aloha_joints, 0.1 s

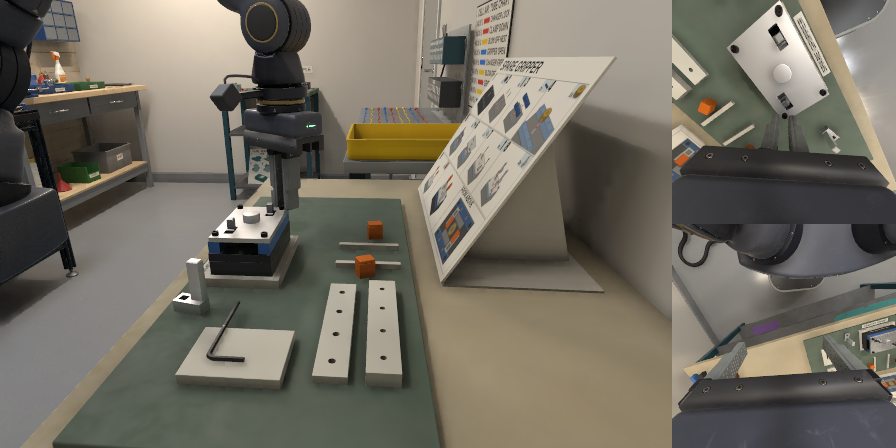R joints -48 -4 -9 113 -16 84 43, 274 -121 320, 0 0 -100, 0 100 0, 110. L joints 9 30 -7 103 -23 44 65, 445 321 83, 0 0 -100, -90 44 0, 12. Torso joints 535. Base. Camera 693 -208 266, -29 89 -36, 95 31 -1
[0.152, 0.527, -0.125, 1.801, -0.408, 0.768, 1.143, 0.11, -0.838, -0.065, -0.153, 1.976, -0.280, 1.463, 0.750, 1.00, 0.535, 0.000, 0.000, 0.000]

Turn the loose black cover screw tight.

[0.069, 0.521, -0.242, 1.821, -0.323, 0.737, 1.600, 0.11, -0.838, -0.066, -0.153, 1.976, -0.280, 1.464, 0.750, 1.00, 0.535, 0.000, 0.000, 0.000]
